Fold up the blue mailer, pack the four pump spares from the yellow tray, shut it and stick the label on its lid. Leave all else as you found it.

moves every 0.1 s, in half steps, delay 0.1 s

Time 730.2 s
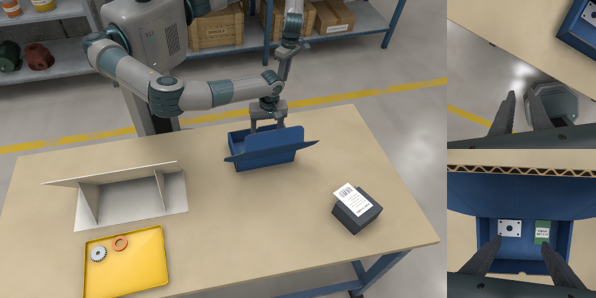C551 R527735451501600500400501493083e448651419 L555734532493599492433489427026e563657622

R355442480501540503500
R365442469501540503500e389450448
R384444450501540503500e390456456
R398444432503540504500e392466461
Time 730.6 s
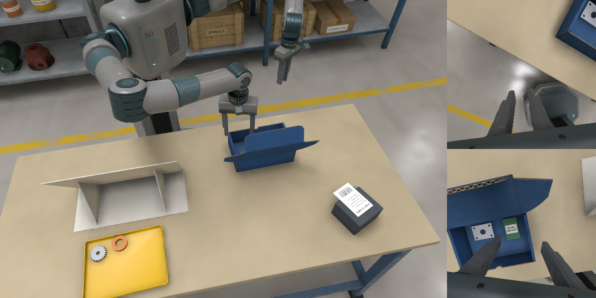C551 R501725447501600499402501517083e427641407 L554733532493599492433489427026e563657622

R417448413503540504500e400478467
R434450397501540503500e408484474
R453454383501540503500e423488482
R472454370499540502500
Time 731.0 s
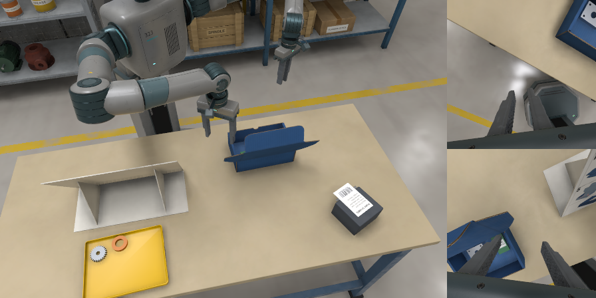C551 R485714430500600500410500544083e404635400 L554733532493599492433489427026e563657622

R482458362500540500500
R484464358500540500500
R471476362500540500500
R455488370497540501500e462508491
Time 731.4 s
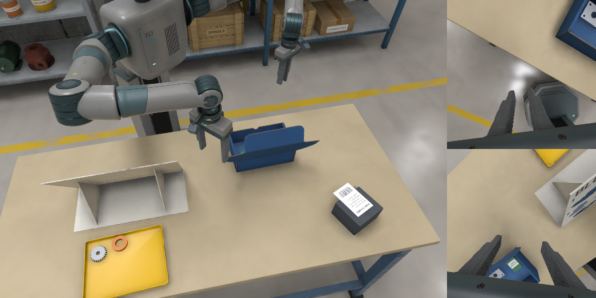C551 R482707408500600501422500563083e397635398 L555734532493599492433489427026e563657622

R435502382497540501500e451510490
R423514398497540501500e440516489
R408526413498538499500e427522489
R398536424498540499500e417526490
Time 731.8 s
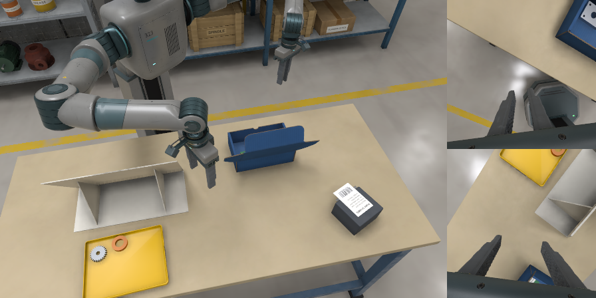C551 R470708384500600501443499582083e384638396 L554733532493599492433490427026e563657622

R385546435498540499500e406530494
R372556446499540502500
R366562454499538502500
R363564455499538502500
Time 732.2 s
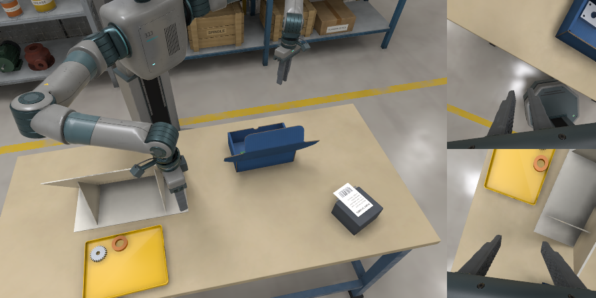C551 R449717373500600500465500594083e364644395 L554733532493599492433490427026e563657622

R361564454500540500500
R361564454500540500500e398542518
R361564454500540500500e401538525
R361564454499540502500e412538526
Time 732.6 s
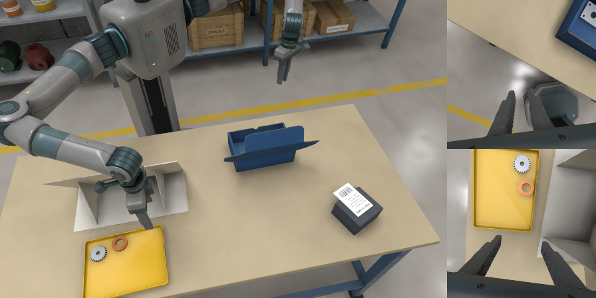C551 R428727365500600500486500599083e349650397 L554733532493599492433490427026e563657622

R361564454499540502500e417538529
R363562455499538502500e422534531
R367562457500538500500
R373558458500536500500
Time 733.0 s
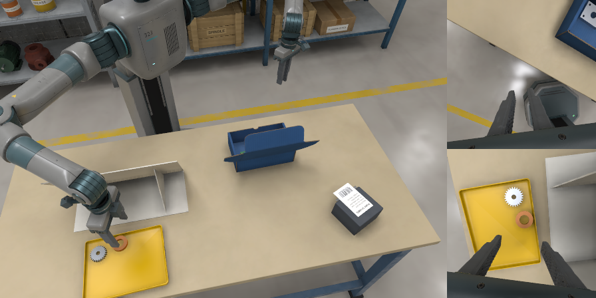C551 R403739356500600500511500599083e333657403 L554733532493599492433490427026e563657622

R398546466499530502500
R429530476497520501500
R463516489497510501500
hold
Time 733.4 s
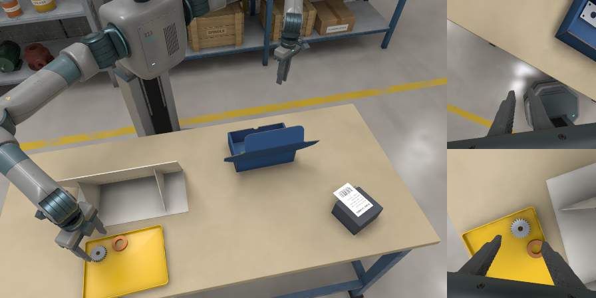C551 R383749349500600500530500595083e323662408 L554733532493599492433490427026e563657622

hold
R499496502
hold
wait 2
R501498503
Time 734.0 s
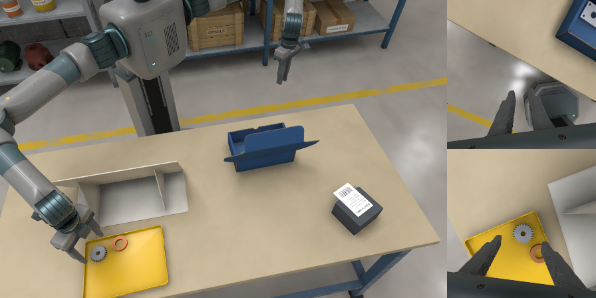C551 R382749349500600500531500595083e323662408 L554733532493599492433490427026e563657622

R503496504
hold
hold
hold
R501510503500502500489
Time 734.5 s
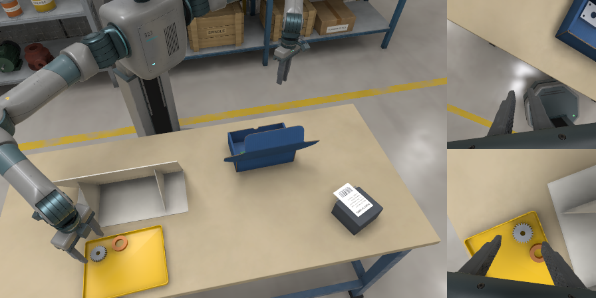C551 R382749349500600500531500595083e323662408 L554733532493599492433490427026e563657622

R501524503
R501550503
R499568502
R498570504
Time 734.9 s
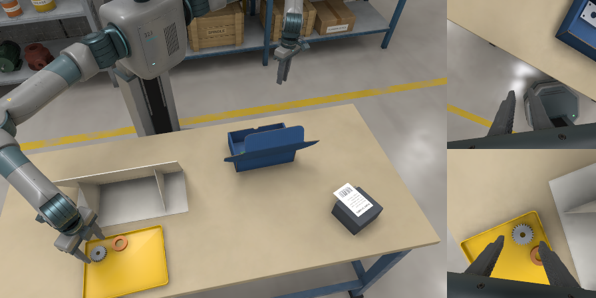C551 R382755349500600500532500595072e324663407 L554733532493599492433490427026e563657622

R498558504
R501540503
R501524503
R499512502
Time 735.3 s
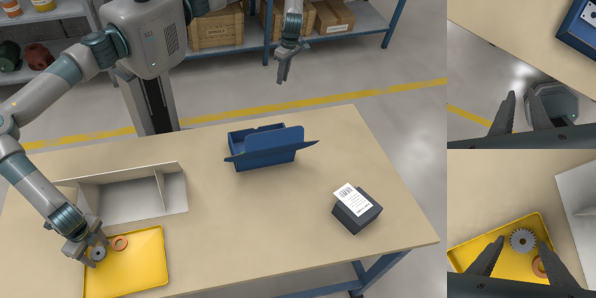C551 R382766349500600500532500595072e327665406 L554733532493599492433490427026e563657622

hold
R499498502
hold
hold
R499496502500500500460
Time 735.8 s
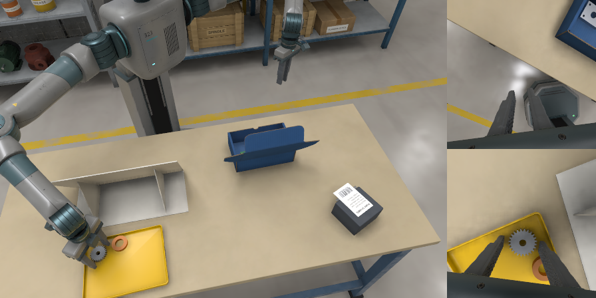C551 R382767349500600500532500595072e327666405 L554733532493599492433490427026e563657622

R499498502500500500460
R499498502500500500460
R499498502500500500490
R499484502500500500490e501492498
R499458502500500500490e494488503
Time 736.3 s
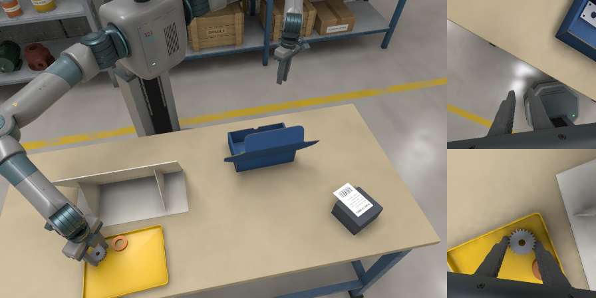C551 R382767349500600500532500595054e327665405 L554733532493599492433490427026e563657622

R522432509498504499500e496480503 Le501498498
R561418525500510500500
R600416542500514500500
R624418552502518501500
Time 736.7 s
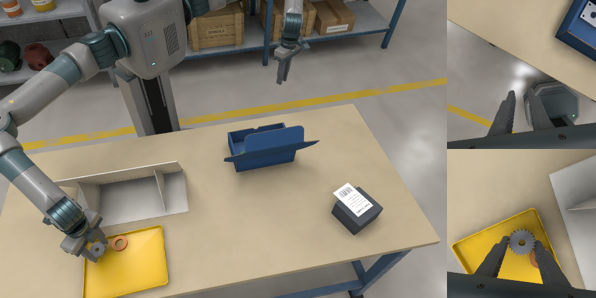C551 R386757351500600500534500594054e326663406 L554733532493599492433490427026e563656622

R632420554500520500500
R632418554500520500500e575460469
R629418555500520500500e584456470
R629418555501520498500e592452472
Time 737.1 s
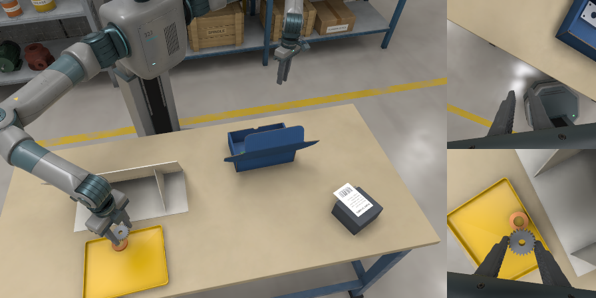C551 R409743360500600500545500589054e336657401 L554733532493599492433490427026e563656622

R629418555501520498500e597454474
R629418555501520498500e604452478
R630418553500520500500e610448484
R630418553500522500500
